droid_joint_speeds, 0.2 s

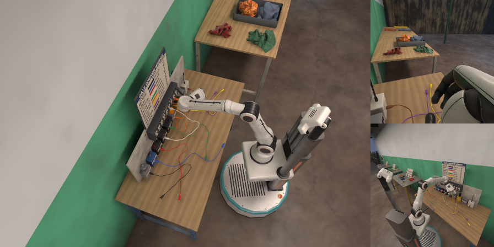R joints 21 22 85 -82 104 117, 526 -407 261, 17 -47 -87, -89 -46 7, 11, tips 24 43 154, 25 90 157, 9 62 105, -14 57 94, -31 56 84. Torso joints 466. Base. Camera 560 721 1819, 2 -50 -87, -100 5 -5

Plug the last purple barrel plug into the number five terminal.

[0.49, 0.41, -0.41, 0.15, 0.51, 0.40, 0.92, 0.000, 0.000, 0.000, 0.000, 0.000, 0.000, 0.000, 0.000, 0.000, 0.000, 0.000, 0.000, 0.000, 0.000, 0.000, 0.000, 0.000, 0.000, 0.00]
